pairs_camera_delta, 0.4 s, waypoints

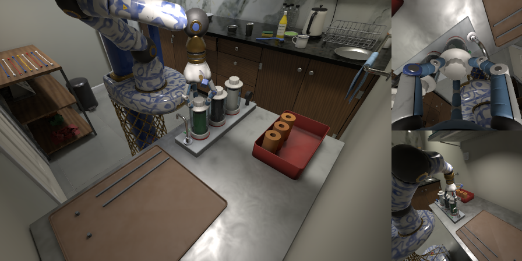R 9 -109 693, 4 74 67, -96 -16 23, 52, tips 0 -34 147, 30 17 147, -30 17 147. Base. Camera 582, -4 -74 -67

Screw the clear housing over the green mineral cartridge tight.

position x=+0 y=+1 z=+1 rotation rx=+0.5 ry=+7.9 rz=+7.0 grip=-30 thumb thumb_x=+0 thumb_y=+12 thumb_z=-3 index index_x=-13 index_y=-8 index_z=-4 middle middle_x=+13 middle_y=-7 middle_z=-3 | base forward=+0 left=+0 turn_left=+0.0
